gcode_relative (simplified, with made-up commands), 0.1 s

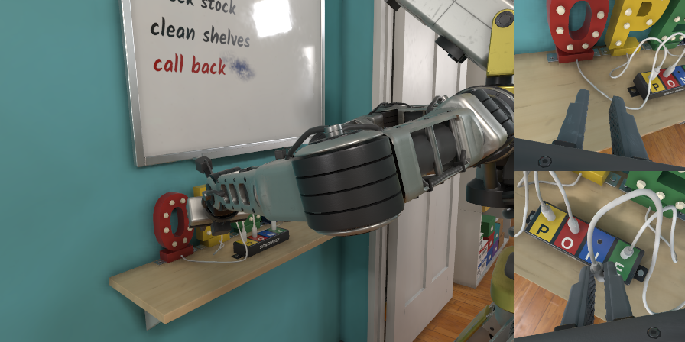R 512 33 99, 50 18 -85, 55 -82 15, 11. L 504 309 140, 72 -44 -54, -53 -85 0, 22. Camera -43 813 381, 62 -76 -17, -78 -63 -4

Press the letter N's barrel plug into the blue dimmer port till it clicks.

T1 G91 G1 X5.8 Y3.3 Z-3.0 A2.8 B-2.0 C-1.7 S0.0
